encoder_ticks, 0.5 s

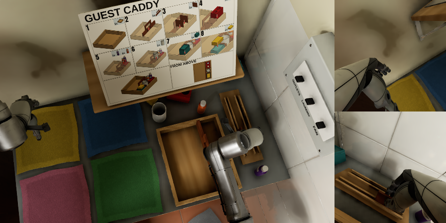R joints -9 53 10 98 17 -85 95, 432 -751 917, 20 -1 -98, -5 -100 0, 5, tips 17 38 134, 25 59 136, 7 60 135, -11 59 131. L joints 112 28 -108 81 -99 54 -96, 673 -53 1100, 0 0 -100, -100 0 0, 104, tips 9 10 133, 25 -112 135, 6 -113 135, -11 -113 131. Torso joints 809. Base. Camera 229 -355 2083, 32 -12 -94, -32 -95 1
1951,2650,2162,3162,2236,1086,3130,5,17,38,134,25,59,136,7,60,135,-11,59,131,3328,2369,814,2974,920,2661,957,104,9,10,133,25,-112,135,6,-113,135,-11,-113,131,809,0,0,2048

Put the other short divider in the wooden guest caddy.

1951,2650,2162,3161,2236,1086,3129,0,19,64,123,22,43,129,6,52,132,-12,52,130,3328,2369,814,2973,920,2661,957,104,9,10,133,25,-112,135,6,-113,135,-11,-113,131,809,0,0,2048
